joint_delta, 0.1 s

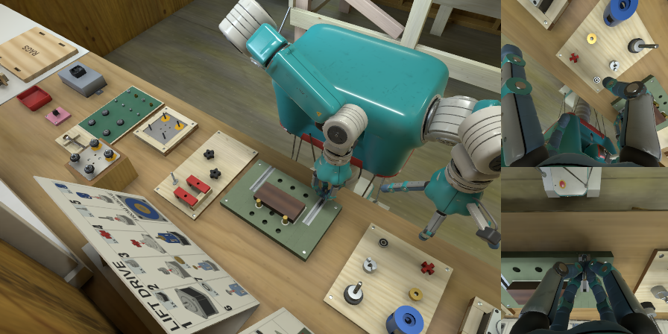R joints 148 17 -101 94 132 -63 46, 341 97 43, 13 -1 -99, 71 70 9, 0, tips 0 -6 122, 6 0 123, 0 7 123, -6 0 123. L joints 153 90 -111 115 -51 98 50, 357 315 177, 0 0 -100, 100 0 0, 72, tips 0 43 123, 96 0 109, 0 -42 123, -96 0 109. Torso joints 231. Base. Camera 768 258 735, -44 -42 -79, -61 79 -7

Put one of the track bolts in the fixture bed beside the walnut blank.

R495500499490499493492500t500520485i470499476m500471477r531499474 L500500500500500500500501t500500500i499500500m500500500r501500500 B500500500
